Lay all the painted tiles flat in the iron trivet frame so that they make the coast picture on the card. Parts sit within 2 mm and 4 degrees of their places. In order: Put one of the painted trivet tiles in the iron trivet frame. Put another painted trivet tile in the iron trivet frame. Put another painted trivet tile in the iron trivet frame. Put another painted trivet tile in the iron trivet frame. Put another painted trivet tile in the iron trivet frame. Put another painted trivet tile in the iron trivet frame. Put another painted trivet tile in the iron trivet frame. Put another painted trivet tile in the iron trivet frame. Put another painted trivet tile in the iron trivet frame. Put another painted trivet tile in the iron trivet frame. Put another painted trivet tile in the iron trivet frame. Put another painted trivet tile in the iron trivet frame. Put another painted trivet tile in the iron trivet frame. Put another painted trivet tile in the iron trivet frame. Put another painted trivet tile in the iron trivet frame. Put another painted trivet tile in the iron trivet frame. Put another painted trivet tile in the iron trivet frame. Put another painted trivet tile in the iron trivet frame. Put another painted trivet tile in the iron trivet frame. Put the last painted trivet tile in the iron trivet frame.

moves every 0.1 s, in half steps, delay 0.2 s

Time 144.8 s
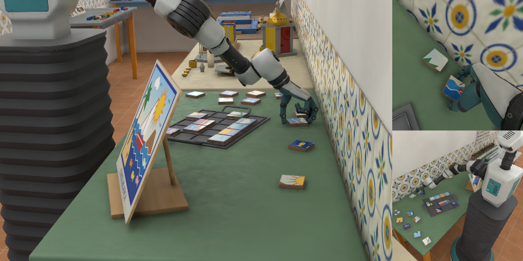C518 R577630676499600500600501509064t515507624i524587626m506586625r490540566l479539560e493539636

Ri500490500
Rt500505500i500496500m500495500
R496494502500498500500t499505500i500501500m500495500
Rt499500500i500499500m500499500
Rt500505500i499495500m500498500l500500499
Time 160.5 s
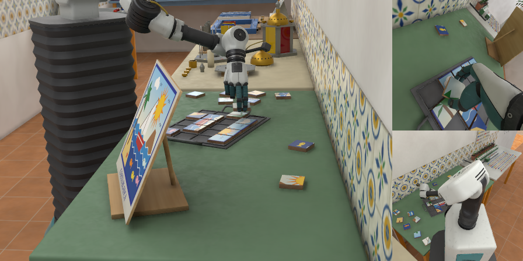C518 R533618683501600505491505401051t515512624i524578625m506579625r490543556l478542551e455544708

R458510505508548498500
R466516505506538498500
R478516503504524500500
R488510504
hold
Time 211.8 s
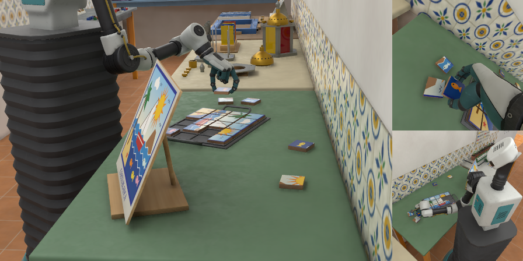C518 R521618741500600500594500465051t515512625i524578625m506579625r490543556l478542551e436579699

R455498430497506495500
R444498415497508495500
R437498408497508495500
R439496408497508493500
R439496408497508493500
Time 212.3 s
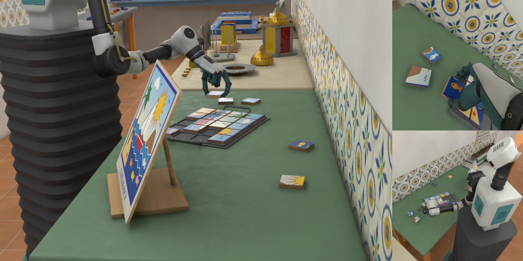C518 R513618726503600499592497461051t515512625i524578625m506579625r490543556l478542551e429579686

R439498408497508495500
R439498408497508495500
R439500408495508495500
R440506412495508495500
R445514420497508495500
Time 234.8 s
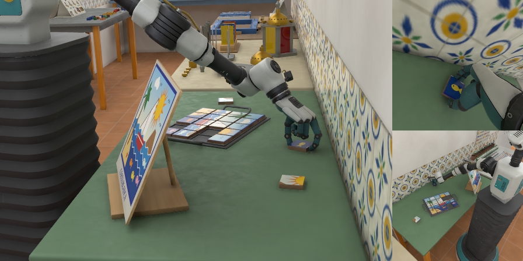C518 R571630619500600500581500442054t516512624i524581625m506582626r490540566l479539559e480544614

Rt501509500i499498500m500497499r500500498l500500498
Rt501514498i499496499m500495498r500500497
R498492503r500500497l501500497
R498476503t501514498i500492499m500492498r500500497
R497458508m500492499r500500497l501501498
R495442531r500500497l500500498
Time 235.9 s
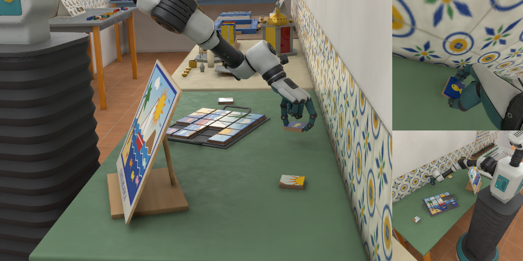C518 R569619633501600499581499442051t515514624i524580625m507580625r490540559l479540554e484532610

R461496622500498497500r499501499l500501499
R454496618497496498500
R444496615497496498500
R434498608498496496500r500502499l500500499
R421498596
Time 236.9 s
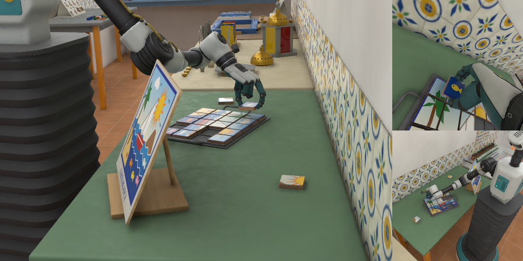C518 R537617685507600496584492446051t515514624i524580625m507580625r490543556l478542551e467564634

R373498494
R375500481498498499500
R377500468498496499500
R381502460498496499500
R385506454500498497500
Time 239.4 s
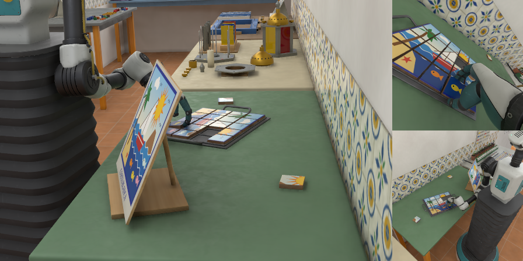C518 R481627672511599493587487452052t516512625i524580625m507580626r490543556l478542551e417577617

Rt499495500i500506500m500507500r500498503l501499504
Rt499497500i500503500m500507500r500497504l500499503
Rm500504500r500498507l501498506
R499496502m500500499l500499503
R499482504m500498500r500499503l500500503
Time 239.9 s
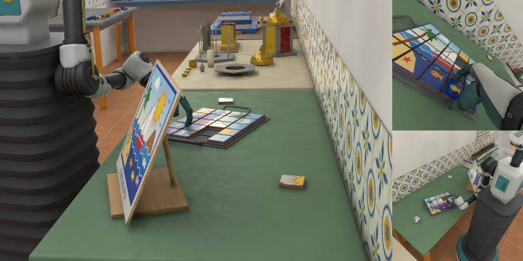C518 R481627672511599493587487452065t516507625i524586625m507588625r490541559l478540554e417577617

R503466512r500500502l500500502
R515454538500498503500r500500502
R525454565500494503500r500500502
R534466589502492504500l501500501
R539482603504492505500
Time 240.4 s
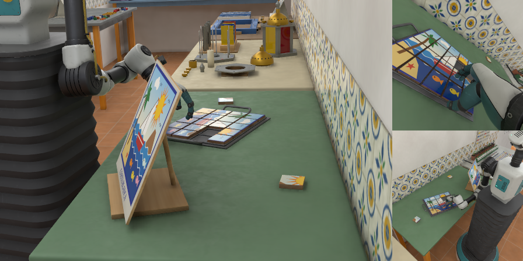C518 R483621677510599494587488453064t515507625i524586625m507586625r490540565l478539558e419577619

R544492606503492507500
R544494606504492505500
R544496606504492505500
R541496607504492505500
R541496607505492506500
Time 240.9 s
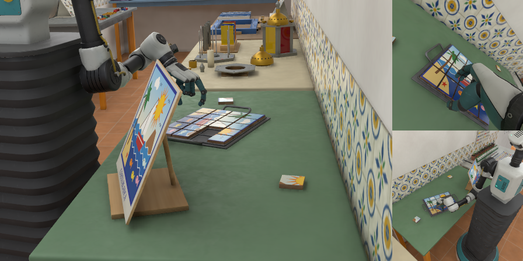C518 R493618702505600496591494459064t515507625i524586625m507586625r490540566l479539559e428580641

R539496603505492506500
R533496581504494505500
R526496553503494502500
R528498516502486501500
R538498485501472498500
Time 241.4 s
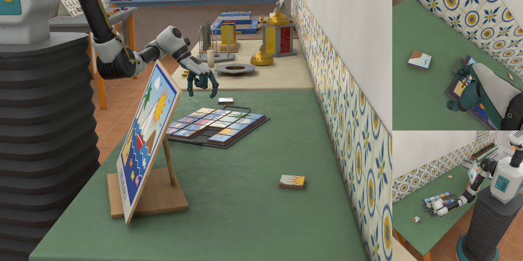C518 R502618726500600499593500464064t515507625i524586625m507586625r490540566l479539559e437576665

R558496461501458498500
R573496447501446498500
R582496441500440500500
R582496438500438500500
R580496434500440500500
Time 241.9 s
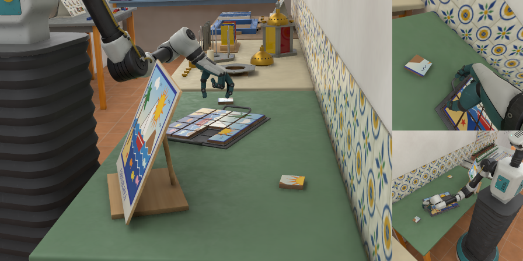C518 R516618720500600499600500496064t515507625i524586625m507586625r490540566l479539559e447575655

R576496429503440500500
R571496426503442500500
R568494423500446500500
R560494425500452500500
R551496426502456501500
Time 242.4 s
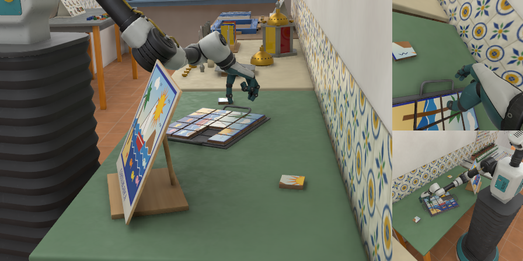C518 R536618703500600500588500547064t515507625i524586625m507586625r490540566l479539559e469561626

R543496430502460501500
R537496435501466498500
R529496440501472498500
R523496445500478500500
R517494453500482500500
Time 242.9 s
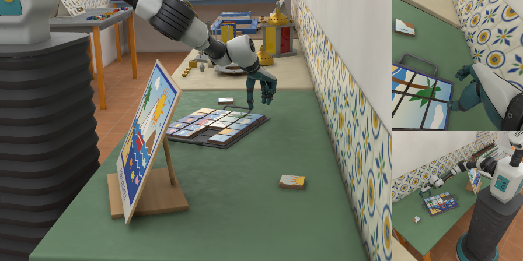C518 R549618686501600500567500575064t515507625i524586625m507586625r490540566l479539559e483538613

R512496457500484500500
R508496459500486500500
R506494465499488502500
R505494466497488500500
R502496470500490500500
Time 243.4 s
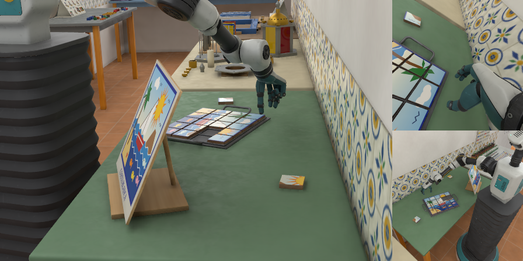C518 R554618674501600501554499584064t515507625i524586625m507586625r490540566l479539559e489525611

R500496466500490500500
R500494470500492500500
R499494482499494502500
hold
hold
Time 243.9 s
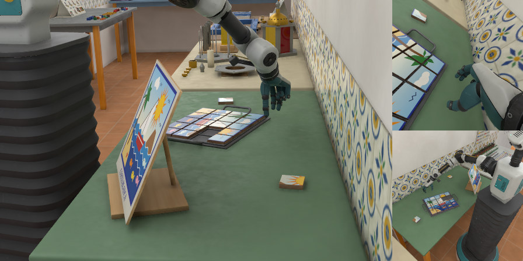C518 R556618666501600500547499588064t515507625i524586625m507586625r490540566l479539559e492517614

hold
hold
R497494483498496499500
R500494466498492499500
R501494451500490500500
R498494444502488501500
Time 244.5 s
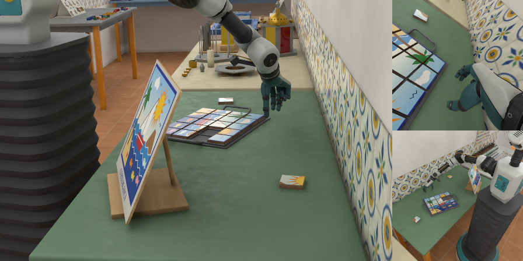C518 R555618665500600500546500589064t515507625i524586625m507586625r490540566l479539559e492517614

R497494433500488500500
R492494425500488500500
R491492434500490500500
R489492450
R492492474500496500500
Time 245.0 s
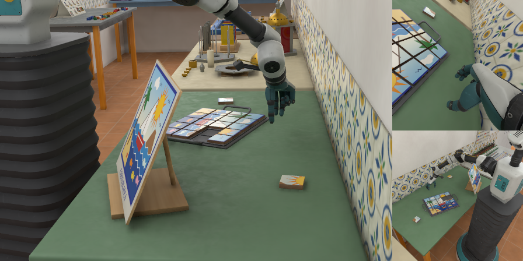C518 R557618650500600500537500593064t515507625i524586625m507586625r490540566l479539559e493515614

hold
R494494501
hold
hold
hold
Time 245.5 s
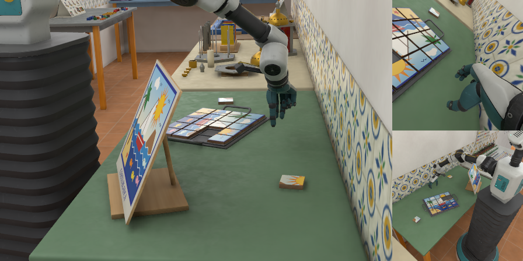C518 R556618643500600501534499594064t515507625i524586625m507586625r490540566l479539559e492515613

hold
B497499500
B491498501
B485496502
B478494502
B472492502
B466491503
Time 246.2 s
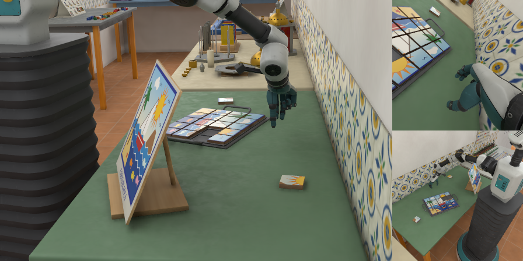C518 R556618640500600500534500594064t515507625i524586625m507586625r490540566l479539559e492516610

B462490504
B458489505
B453487505
B450486505
B447485505
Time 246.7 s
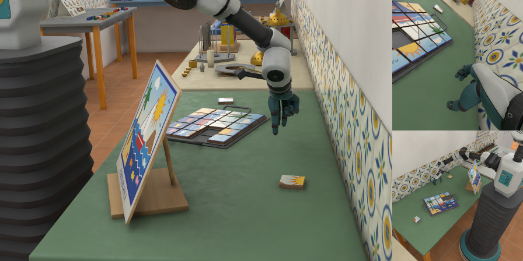C518 R555618622500600500533500595064t515507625i524586625m507586625r490540566l479539559e491516594

B446485506
B444485506
B445485506
B445485505
B446486505
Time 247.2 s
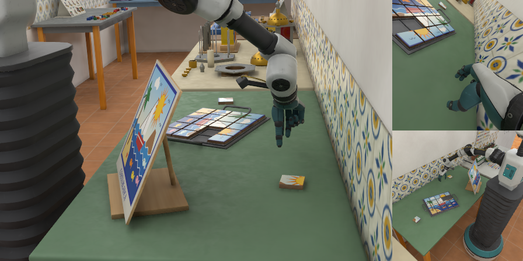C518 R554618597500600500531500595064t515507625i524586625m507586625r490540566l479539559e491516568

R494494501 B449486505
B452487505
B455488505
B459489504
B464490504
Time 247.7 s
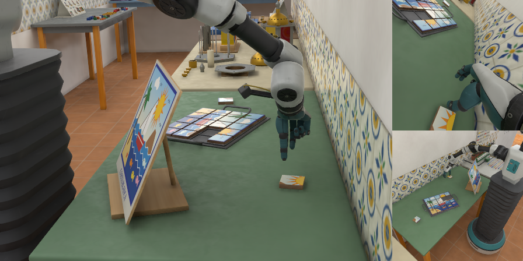C518 R553618573500600501529499596064t515507625i524586625m507586625r490540566l479539559e491515543

B470492503
B476494503
B482495502
B489497501
B495498500
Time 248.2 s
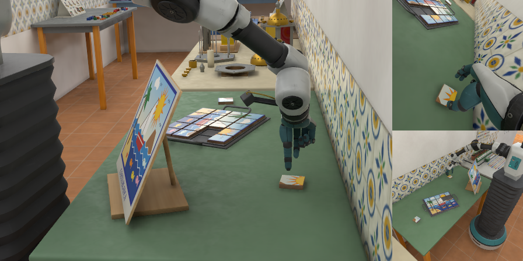C518 R553618559500600501528499596064t515507625i524586625m507586625r490540566l479539559e491515526

hold
hold
hold
hold
hold
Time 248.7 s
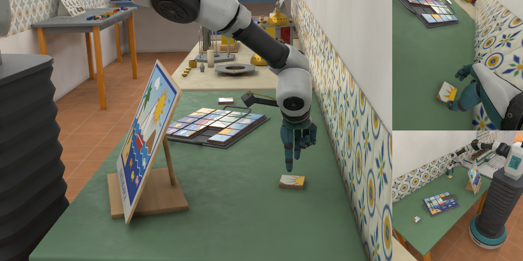C518 R553618557500600500528500596064t515507625i524586625m507586625r490540566l479539559e492515523

R495512496
R498532496
R497544497
R497540500
R496530502498498499500
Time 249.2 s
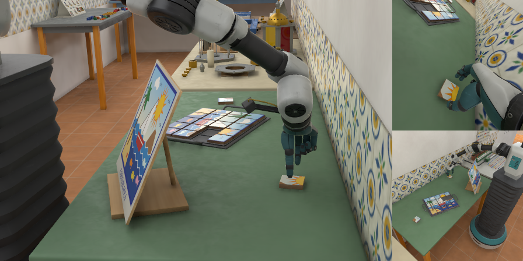C518 R554623556500600501528499596064t515507625i524586625m507586625r490540566l479539559e490521522

R493522502
R493510502
hold
hold
Rt500505500i500495500m500495500
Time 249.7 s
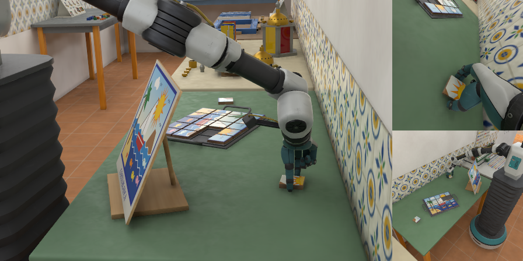C518 R554630556500600500527500596064t515507625i524586625m507586625r490540566l479539559e486533526

Rt500510500
Ri500495500m500495500
Rt500503500i500495500m500495500
Rt500500499i499499500m500499500
Rt500506499i499497500m500497499r500501499l500500499
Rt500513499i499496500m500496499r500500497l500500497
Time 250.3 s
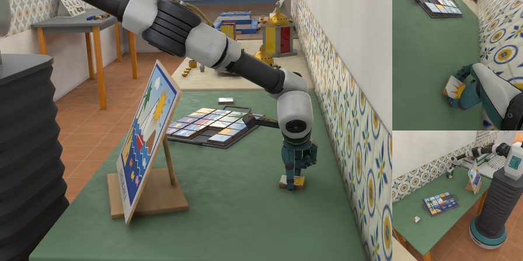C518 R554630556500600500527500596053t515513625i524581625m507581626r490540566l479539559e486533526

Rt500513499i500495500m500495499
R496492502t501514498i500493499m500493498r500500497l501500497
R496480502i500492499m499492498r500500497
R495464503r500500497l501501498
R494444513500496500500r500500497l500500498
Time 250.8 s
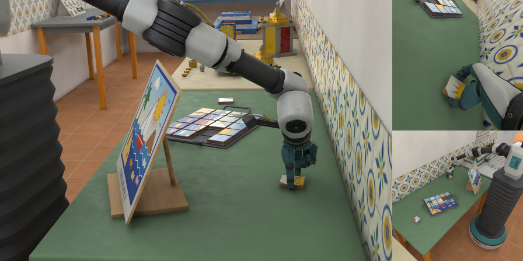C518 R554630556500600500527500596051t515514624i524581626m507581625r490540563l479539556e486533526

R490434528500490500500
R476444560500478500500m500493499r500501497l500500498
R458466588500470500500
R441482602500468500500
R432488600500472500500r500501499l500501499
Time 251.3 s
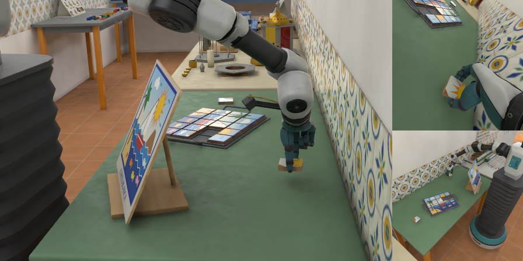C518 R552620561500600500520500598051t515514624i524580625m506580625r490540558l479540553e491519524

R422492597500474500500
R419494591500478500500
R420494584500482500500r499501499l500501499
R424494575502484501500
R440494557502488501500
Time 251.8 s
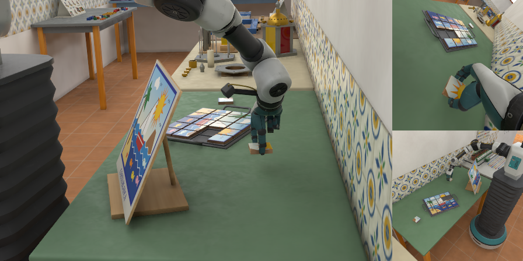C518 R536618586500600500496500600051t515514624i524580625m506580625r490541557l478541551e492515526

R461496535500492500500
R480496517
hold
hold
hold
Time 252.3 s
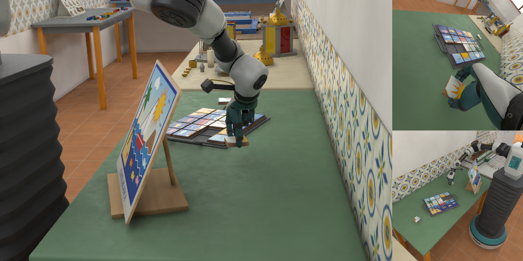C518 R523618598500600500486500599051t515514624i524580625m506580625r490542556l478542551e491518525

hold
hold
R497494497
hold
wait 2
B501501499
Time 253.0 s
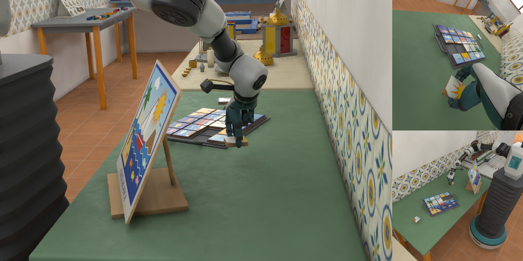C518 R523618598500600500486500599051t515514624i524580625m506580625r490542556l478542551e492517525

B504504497
B509508494
B515512490
B521516486
B526520482
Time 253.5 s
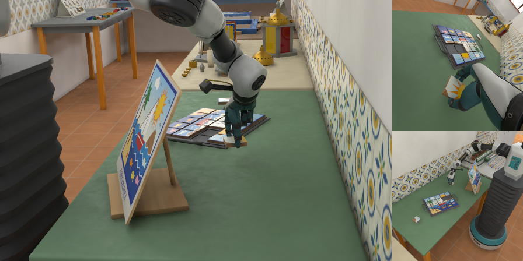C518 R522618598500600500488500599051t515514624i524580625m506580625r490542556l478542551e490517526

B530524479
B535527476
B539531474
B543534471
B546536468
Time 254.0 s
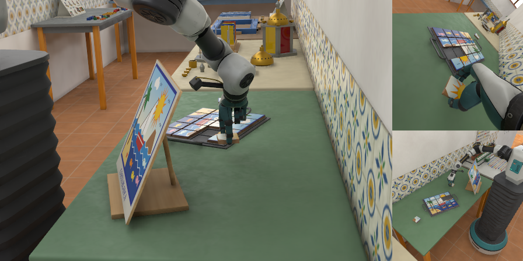C518 R517617605500600500495500600051t515514624i524580625m506580625r490542556l478542551e481517534

B550538466
B553541464
B555543463
B557544462
B559545460
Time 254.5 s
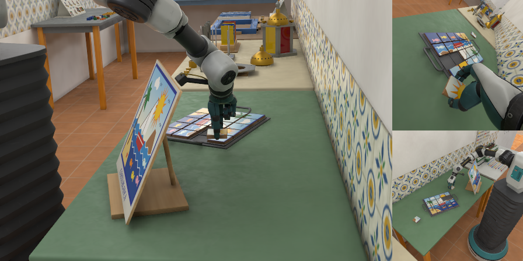C518 R510618617500600500506500600051t515514624i524580625m506580625r490542556l478542551e467518550

B560545459
B560546459
B560546460
B560546460
B558544461
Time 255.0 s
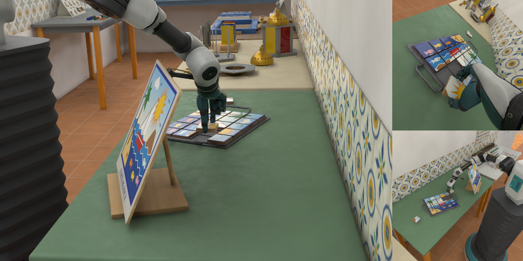C518 R504618632500600500521500598051t515514624i524580625m506580625r490542556l478542551e452518571

B558544461
B554541463
B552540464
B549538467
B546535469
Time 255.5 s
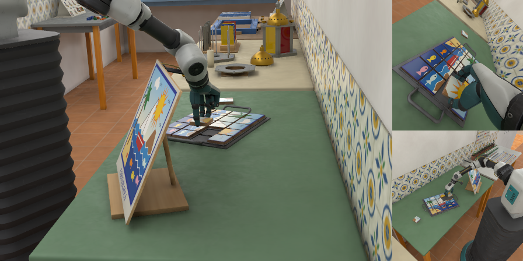C518 R500618647500600500534500594051t515514624i524580625m506580625r490542556l478542551e439518595

B542533471
B537529474
B533526478
B529523481
B523519484
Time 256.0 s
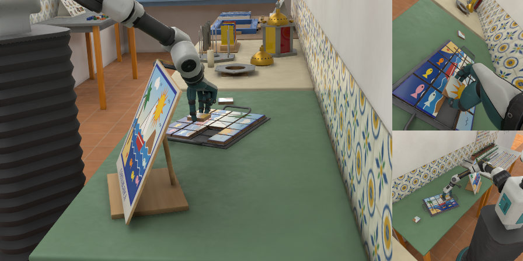C518 R498618659500600500543500590051t515514624i524580625m506580625r490542556l478542551e432518614

B519515487
B513510491
B508506494
hold
hold
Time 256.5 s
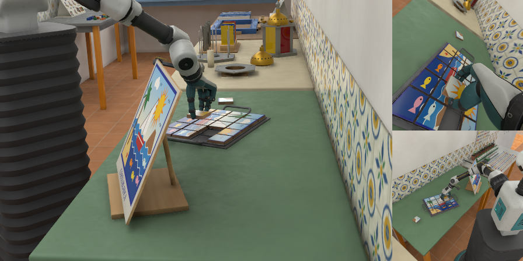C518 R498618665500600500548500588051t515514624i524580625m506580625r490542556l478542551e430518624

hold
hold
hold
hold
hold
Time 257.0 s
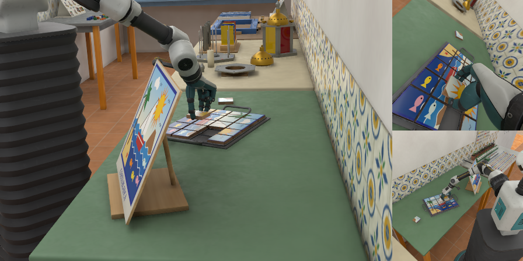C518 R498618664500600500548500588051t515514624i524580625m506580625r490542556l478542551e430518624

hold
hold
R502496496502500498500
R511496489504500496500
R519496477508502494500
R526496471510502495500
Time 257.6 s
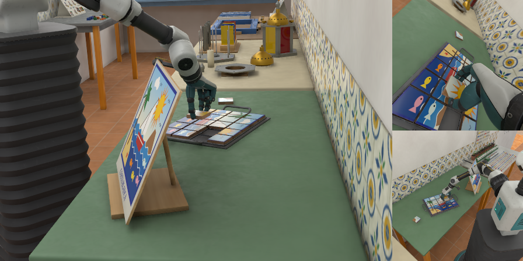C518 R498618664500600500548500588051t515514624i524580625m506580625r490542556l478542551e430518625

R530504468512502495500
R528512472510502495500
R517518481508502494500
R507516490
R500510498
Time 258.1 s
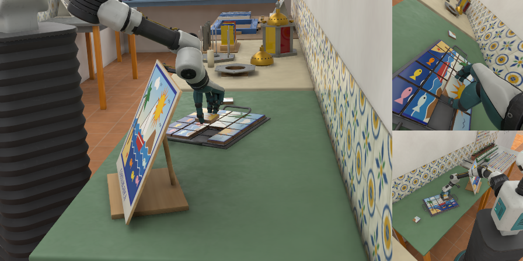C518 R505619658504599509549490587051t515514624i524580625m506580625r490542556l478542551e428528627

hold
hold
hold
R502510504
R504522506
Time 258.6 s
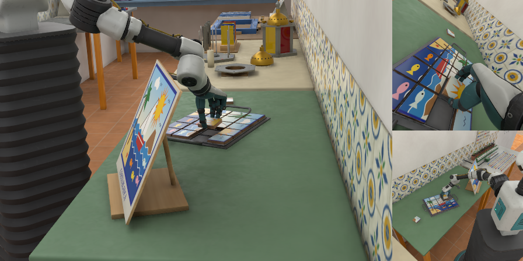C518 R507622656506599511549487586051t515514624i524580625m506580625r490542556l478542551e428533629

R502524506
R500514504
R498506502
R498502502t500510499i499495499m500495499r500501500
Rt500503500i500498500m500498500
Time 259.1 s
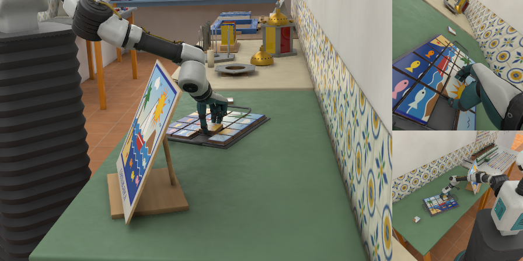C518 R507627657506599511549487586051t515514624i524580625m506580625r490542556l478542551e428539633

Rt500499500i500501500m500501500r500499500
Rt500497500i500504500m500503500r500499500
Rt500495500i500505500m500505500
Rt500495500i500506500m500506500r500499504l500498504
Rt500497500i500503500m500507500l500499503
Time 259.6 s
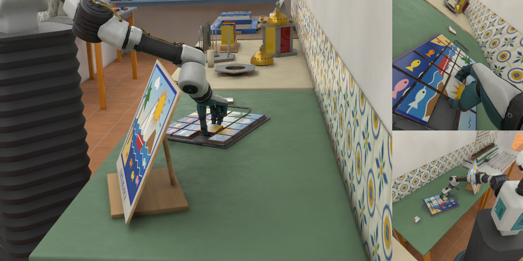C518 R507628657506599511549487586055t515511624i524582625m506581625r490542556l478542551e428540634

Rm500507500r500499506l501498505
R498492506m500507500l501499503
R500478508m500501500r500499503
R501462514498504500500m500498500r500500502l500500502
R504454530498510500500m500497500r500500502
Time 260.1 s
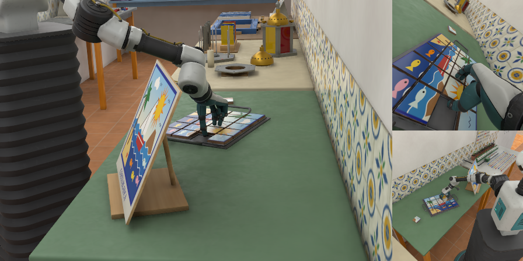C518 R507628657506599511549487586066t515507624i524587625m506589625r490540562l479539556e428539634

R505456548498516500500r500500502l500500502
R507468556498518502500r500500502
R507480556498516502500l501500502
R507490554500516502500
R507494553500516500500
